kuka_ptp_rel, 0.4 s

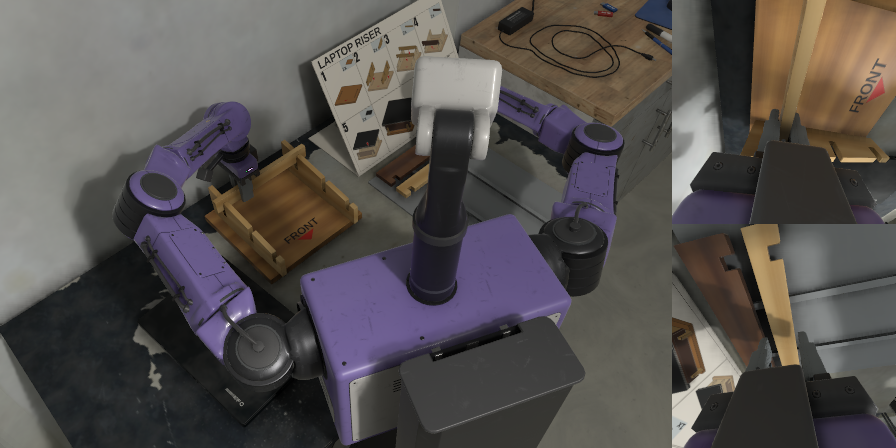R joints 78 47 98 75 -57 -105 126, 585 -289 58, -5 11 -99, -92 -40 0, 40. L joints 110 25 52 72 -39 -82 -7, 607 186 84, 0 0 -100, -91 -41 0, 16. Torso joints 650. Base. Camera -364 242 1113, 61 -17 -77, -31 -95 -4

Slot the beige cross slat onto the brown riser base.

L: PTP_REL {A1 -0.89, A2 -0.36, A3 -0.37, A4 -0.28, A5 -0.63, A6 1.23, A7 -0.39}
L: GRIP(0.1)
